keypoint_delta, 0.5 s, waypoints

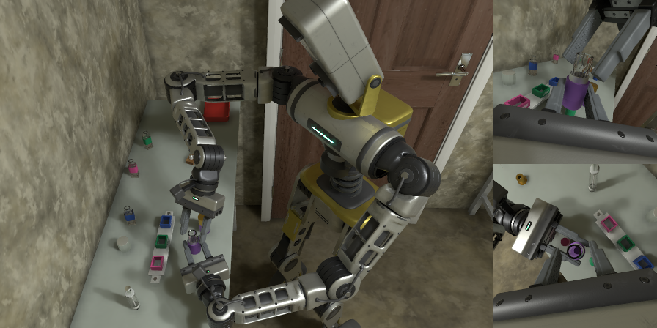R -139 823 578, -23 87 -43, -88 0 47, 46. L -143 870 581, -38 0 92, 92 -1 38, 30. Base. Camera 969, 0 71 71, 100 1 0

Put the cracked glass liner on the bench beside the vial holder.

R500487500475500514525500487 L499499500472501489528501512 B500500500
